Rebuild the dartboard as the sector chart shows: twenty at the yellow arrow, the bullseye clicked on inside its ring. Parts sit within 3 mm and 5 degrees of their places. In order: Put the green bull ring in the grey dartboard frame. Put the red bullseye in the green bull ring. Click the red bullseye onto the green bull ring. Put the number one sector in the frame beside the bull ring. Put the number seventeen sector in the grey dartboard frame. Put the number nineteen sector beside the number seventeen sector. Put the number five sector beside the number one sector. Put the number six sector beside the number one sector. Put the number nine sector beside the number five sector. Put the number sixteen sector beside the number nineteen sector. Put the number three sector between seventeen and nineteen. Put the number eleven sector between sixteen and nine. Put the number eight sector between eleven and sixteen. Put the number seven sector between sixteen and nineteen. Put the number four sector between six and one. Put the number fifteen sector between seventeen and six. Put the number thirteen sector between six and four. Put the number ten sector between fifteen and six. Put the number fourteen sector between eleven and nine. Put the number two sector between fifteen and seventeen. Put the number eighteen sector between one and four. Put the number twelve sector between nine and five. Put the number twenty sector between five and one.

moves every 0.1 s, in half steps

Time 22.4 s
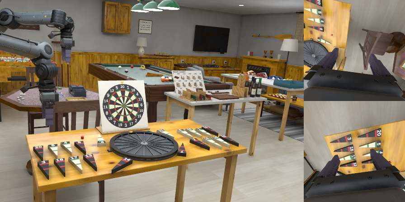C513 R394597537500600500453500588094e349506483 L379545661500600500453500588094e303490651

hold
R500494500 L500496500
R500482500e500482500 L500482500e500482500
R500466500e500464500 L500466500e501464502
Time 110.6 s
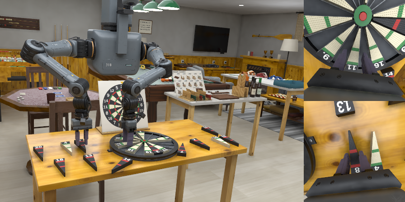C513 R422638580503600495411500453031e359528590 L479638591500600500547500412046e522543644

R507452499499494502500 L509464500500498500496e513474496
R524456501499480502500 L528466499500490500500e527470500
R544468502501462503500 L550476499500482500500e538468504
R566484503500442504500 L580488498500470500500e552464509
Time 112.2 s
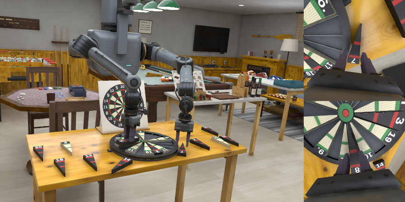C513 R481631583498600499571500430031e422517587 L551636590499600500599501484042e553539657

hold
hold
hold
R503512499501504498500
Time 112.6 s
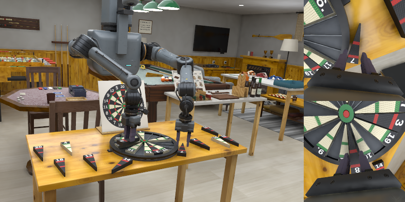C513 R482631583499600499571500430031e422517588 L551636590500600500599500484042e554539658

R502526501501506498500
R501530503
R504524505
R510516507
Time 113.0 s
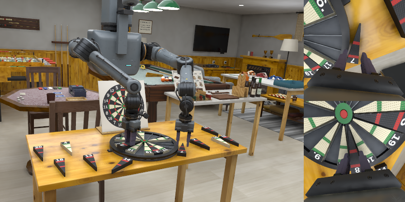C513 R482636583499600499570500428031e423521588 L551636590500600500599500484042e554539658

R511508513
R510502512
R508500506
R505502503
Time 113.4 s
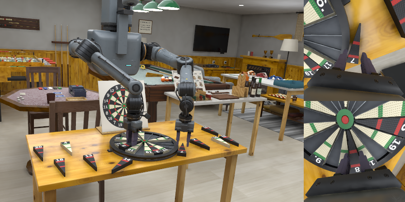C513 R484637585499600499570500428031e425523588 L551636590500600500599500484042e554539658

R502502501
R498502499504500497500
R496504498505500494515 L500500500500500500460
L500500500500500500460
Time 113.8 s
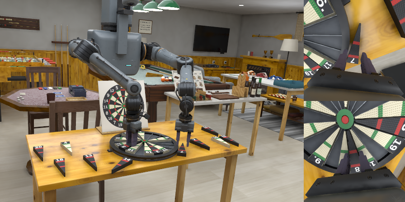C513 R484638585502600502570500428031e424523588 L551636590500600500599500484042e554539658

L500500500500500500460
hold
L500500500500500500465
hold
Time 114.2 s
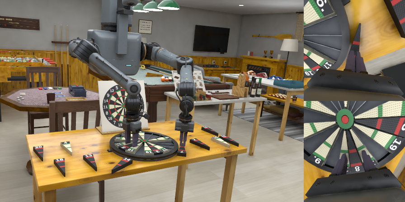C513 R484638585502600502570500428046e423523588 L551636590500600500599500484000e554539658

hold
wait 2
L500502500
L500504500
L500506500501498498500
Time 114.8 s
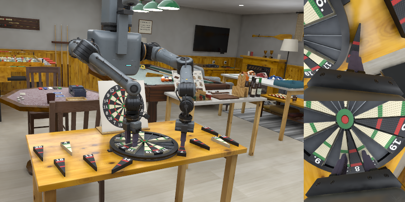C513 R484638585502600502570500428046e423523588 L551636590500600500599500484000e553539657

L499508497
L499512497498500499500
L500514500
R500500500 L500514500
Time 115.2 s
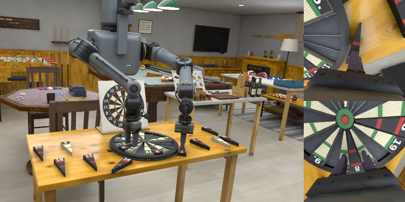C513 R484638585502600502570500428046e423523588 L551639590501600500599499485000e553540657

L500514500
L500512500
L500510500
L498506499
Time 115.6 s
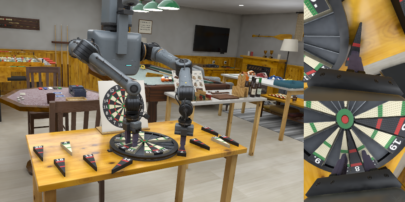C513 R484638585502600502570500428046e423523588 L551641590501600500599499485000e552542657

L500506500
R500500500 L502506501
L507506499
L514506498
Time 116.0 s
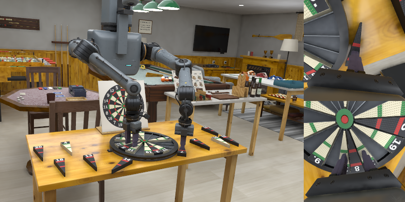C513 R484638585502600502570500428046e423523588 L552641589501600500599499485000e551542657

L516506499
L513506500
L511504501
L506496501
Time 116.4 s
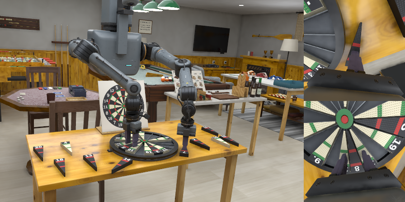C513 R484638585502600502570500428046e423523588 L554641589500600500599500485000e551542656

L505484503501500498540
L504478506503500499540
L503482513507500499540
L503486515507500499537
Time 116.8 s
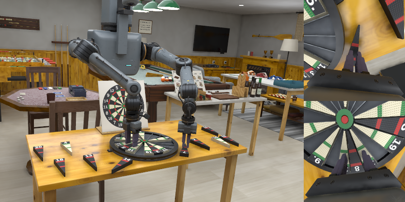C513 R484638585502600502570500428046e423523588 L555638590501600502599499485019e552540656

L502488514507500499500
L503492511
Le498490495
hold
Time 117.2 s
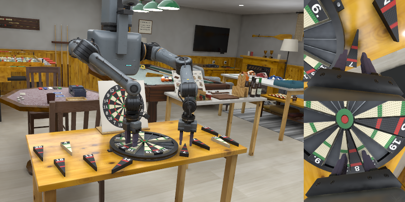C513 R484638585502600502570500428046e423523588 L556636593501600506599500485041e552538656

hold
hold
hold
L500504500
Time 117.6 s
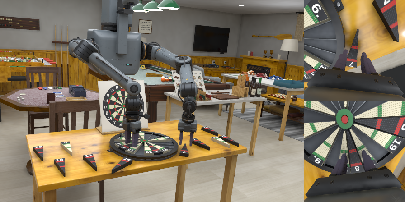C513 R484638585502600502570500428046e423523588 L555636592501600506599500485041e551538656

L500508500
L498514499
L499518497
L498520499
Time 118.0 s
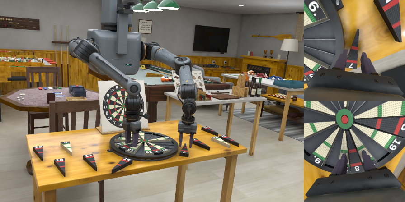C513 R484638585502600502570500428046e423523588 L555639592501600506599500485041e550540655

L498520499
L500516500
L500510500500500500486
hold
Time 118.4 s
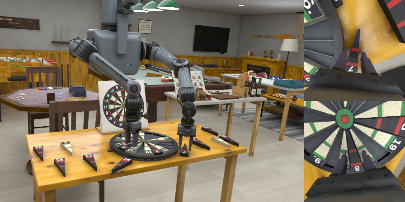C513 R484638585502600502570500428046e423523588 L555642592501600506599500485041e548542655

hold
hold
hold
hold
L500498500
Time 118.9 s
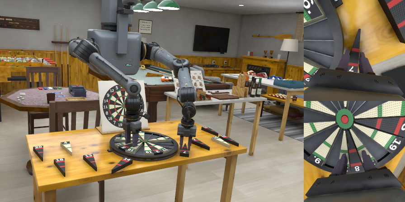C513 R484638585502600502570500428046e423523588 L555642592501600506599500484031e548542655

R500494500 L500488500500500500496
R496486500502504501497 L500474500
R481478497502512501500 L498460499
R464474495500524500500 L490452497
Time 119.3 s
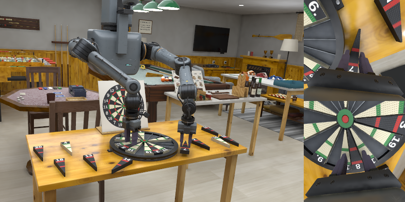C513 R482635585502600502567500426046e421521587 L555637592501600505599499485030e551539656

R438478493500542500500 L471458492e501464494
R415484490501556503500 L451470486e486468488
R396492487501568503500 L422486478497500501500e474478480
R387498487501574503500 L399496473e457492474
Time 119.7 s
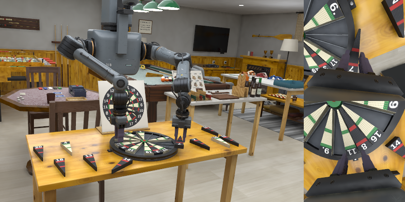C513 R465631583502600501532501405043e403520583 L544630589501600504599500485030e549532653

R378500487501578503500 L384500467497498501500e443502471
R381500486501580503500 L378502466495498502500e438508468
R382502489501580503500 L376500466495500502500e427510467
R383504487500578500500 L379500465495500502500e419510470
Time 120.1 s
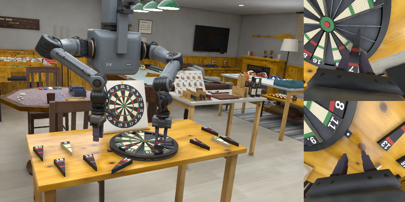C513 R439631579501600501472501404043e377521585 L518630581500600501599500485030e535533646

R382510489500578500500e382526536 L394504470e418512476
R387512487499576502500e395528543 L414502476496500500500
R400516489501566503500 L441502483
R417518491499554502500 L465500489
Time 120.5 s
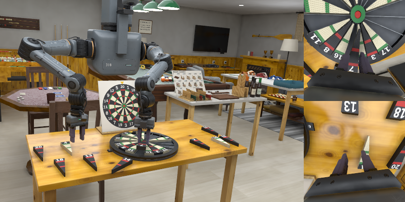C513 R414634577500600500425501434043e354526593 L498631576500600499599500485030e519536642

R443516493499538502500 L487500495
R468510497500522500500
R488502496500510500500
R496500498
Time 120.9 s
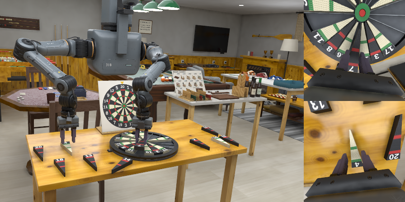C513 R406636576500600500413500451043e347527597 L497631575500600499599500485030e517536642

R500500500
hold
L500500500
R500502500 L499510497500498500500
R500504500 L500522500498496499500
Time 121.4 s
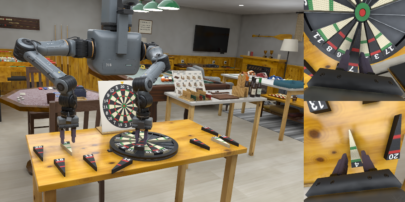C513 R405636576500600500413500451043e347527597 L497631575500600499599500486030e516537642

R500508500500498500500 L498528504
R502512501 L502526505
R500514500 L502516510
R500516500 L502508517
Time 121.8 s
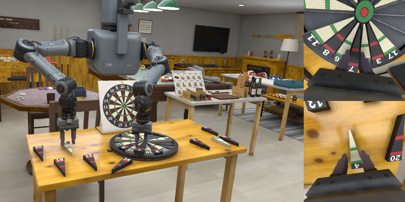C513 R406639576500600500413500450043e348528597 L497637576501600498599499487030e518540642

R500518500 L503502515
R500518500 L502500510
R500516500 L500500504
R500512500 L499502502503500499500
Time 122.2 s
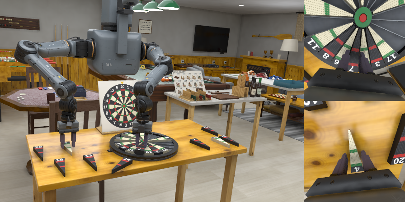C513 R406642576500600500413500450043e349530596 L497637579501600498599499487030e522539643

R498508499 L500504500507500499500
R498504499498500499485 L499504497507500499516
hold
hold
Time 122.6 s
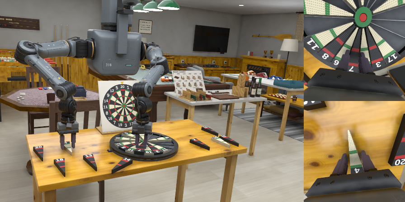C513 R405643576500600499413500450043e349530596 L497638578501600502599499487034e516540642

hold
hold
hold
hold
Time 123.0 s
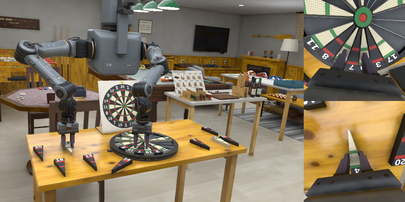C513 R405643576500600499413500450031e349530596 L497638578501600502599499487046e516540642

R500488500500500500496 L500494500
R500476500 L504486502503498499497
R502460501 L517478506502496501500
R509452505502502501500 L535476516500496500500
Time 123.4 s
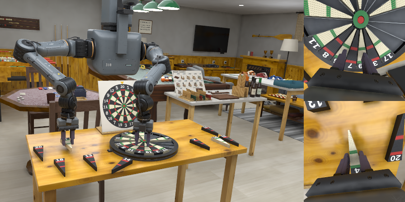C513 R406637576500600499413500450031e347528597 L500634579501600502599499489046e518539642

R529458513502506501500 L565478527498492499500
R550470521502512501500e528486481 L585482537500488500500e601468527
R577486535503520499500e552492468 L604492547500484500500e604468533
R594496544503524499500e573502459 L611498550499484502500e607480546
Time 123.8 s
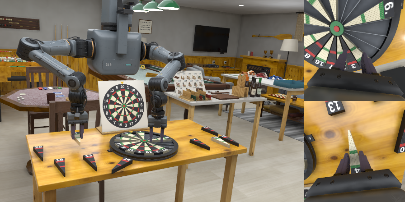C513 R419631582500600501408501461031e353526593 L519631588502600502600498499043e539533648

R609500554503528499500e592510457 L618500554499482502500
R617500556503530499500e602514460 L619500552500482500500
R620500555503530499500e608514465 L616500551500484500500
R618500554503532499500e617518474 L617500553500484500500
